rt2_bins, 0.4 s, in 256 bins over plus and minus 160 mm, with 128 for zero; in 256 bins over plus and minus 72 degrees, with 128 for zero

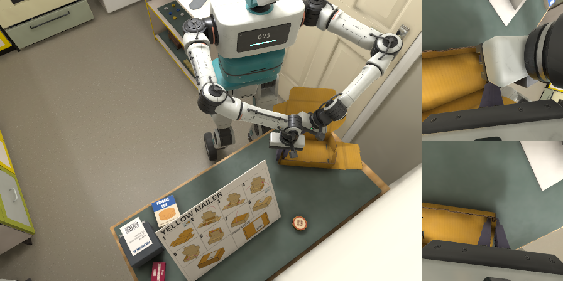R 480 9 830, 1 0 -100, -34 -94 0, 9. L 421 44 882, -17 -48 -86, -29 -81 51, 0. Base. Camera 944 -375 1961, -48 9 -87, 24 97 -3

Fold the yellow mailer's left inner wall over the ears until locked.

0 128 128 128 128 128 128 246 128 128 128 128 128 128 255 128 128 128
